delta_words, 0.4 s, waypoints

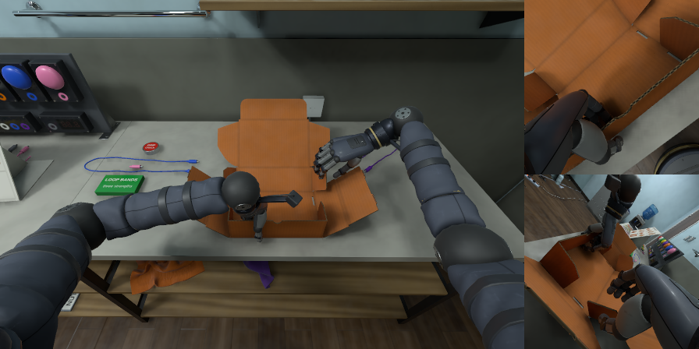R 192 463 463, -29 95 11, -94 -25 -23, 35, tips 16 24 123, 21 74 125, 4 75 125, -12 75 122, -28 77 109. L -5 548 324, 3 95 -31, -13 -31 -94, 3, tips 16 -30 123, 18 -53 121, 6 -43 71, -10 -41 63, -21 -40 57. Base. Head 10 45. Camera 563, 0 71 71, 100 0 0

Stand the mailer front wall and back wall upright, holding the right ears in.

R left 8 down 27 away 5 tipaway 0 close 6t499500502i500495501m500494501r500494500l500495500 L down 7 tipaway 0 open 3t500499500i499492503m500500500r500500499l500500500 B500500500
